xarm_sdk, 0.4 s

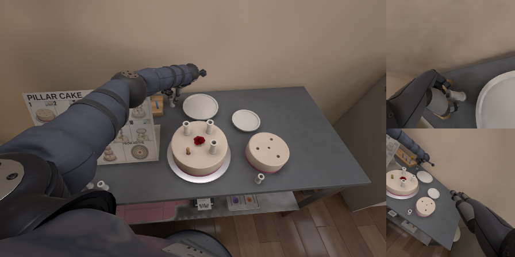R 445 -263 415, 0 1 -100, 83 56 1, 29, tips 55 104 74, 27 143 97, 4 154 102, -18 145 98, -40 123 85. L 662 405 49, -23 12 -97, -42 -91 -1, 16, tips 15 -23 125, 15 -66 126, 7 -44 74, -10 -40 66, -22 -39 59. Base. Head 25 53. Camera 118 31 663, 55 26 -80, 42 -91 0
right.set_servo_cartesian([444.5, -263.2, 414.9, 179.4, -0.6, 124.3])
right.set_gripper_position(261)
right.move_thumb(55.5, 103.9, 74.4)
right.move_index(26.5, 143.1, 97.0)
right.move_middle(4.1, 153.7, 101.9)
right.move_ring(-17.6, 144.7, 97.7)
right.move_little(-40.2, 122.8, 85.0)
left.set_servo_cartesian([662.5, 404.7, 49.2, -179.5, 15.0, -24.6])
left.set_gripper_position(144)
left.move_thumb(15.1, -23.5, 124.5)
left.move_index(15.0, -65.9, 125.9)
left.move_middle(6.5, -43.6, 74.5)
left.move_ring(-9.7, -40.3, 66.0)
left.move_little(-21.6, -39.4, 59.4)
base.move(0.0, 0.0, 0.0)
head.move(25.0, 52.9)

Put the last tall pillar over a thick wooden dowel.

right.set_servo_cartesian([444.3, -263.2, 415.0, 179.4, -0.6, 124.3])
right.set_gripper_position(266)
right.move_thumb(55.9, 103.7, 74.4)
right.move_index(26.5, 143.2, 96.9)
right.move_ring(-17.4, 144.8, 97.8)
right.move_little(-40.1, 122.6, 85.1)
left.set_servo_cartesian([662.3, 404.6, 49.2, -179.5, 14.9, -24.6])
left.set_gripper_position(0)
left.move_thumb(15.2, -28.4, 123.7)
left.move_index(15.6, -57.9, 124.3)
left.move_middle(5.7, -43.4, 74.5)
left.move_ring(-9.8, -40.4, 65.4)
left.move_little(-21.4, -39.3, 58.7)
